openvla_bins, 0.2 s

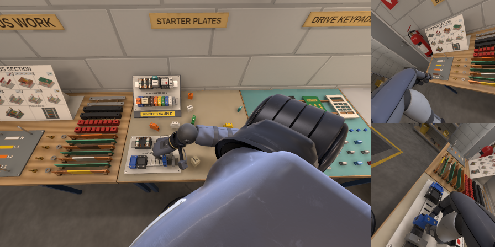R -97 156 673, 0 54 84, -100 2 -1, 3, tips 16 34 124, 17 59 126, 7 45 62, -10 43 56, -22 42 51. L -567 158 251, 0 54 84, 70 61 -39, 96, tips 15 12 123, 21 -106 124, 4 -106 125, -13 -107 122, -28 -104 102. Base. Head -44 57. Camera 727, 0 -54 -84

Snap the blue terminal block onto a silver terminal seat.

127 130 133 130 128 138 0 128 128 128 128 128 128 128 128 128 128 128 128 128 128 128 128 128 128 128 128 128 255 128 128 128 128 128 128 128 128 128 128 128 128 128 128 128 128 128 128 128 128
